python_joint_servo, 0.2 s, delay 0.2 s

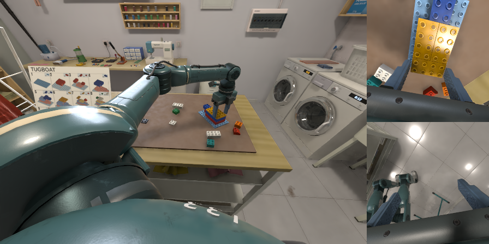R joints 28 105 -8 120 -68 101 -153, 302 -413 229, 0 0 -100, 0 -100 0, 110. L joints 91 37 -94 63 93 -87 98, 586 283 73, -1 -1 -100, 95 -31 -1, 65. Torso joints 402. Base. Head 45 41. Camera 89 59 458, 53 53 -66, 71 -71 0
right.servo_j([0.493, 1.828, -0.148, 2.087, -1.191, 1.759, -2.672])
right.gripper.move(0.110)
left.servo_j([1.581, 0.641, -1.648, 1.097, 1.624, -1.519, 1.711])
left.gripper.move(0.065)
torso.move(0.402)
base.move(0.000, 0.000, 0.000)
head.move(0.784, 0.719)

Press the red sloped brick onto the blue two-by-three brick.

left.servo_j([1.605, 0.631, -1.625, 1.099, 1.623, -1.565, 1.472])
left.gripper.move(0.044)
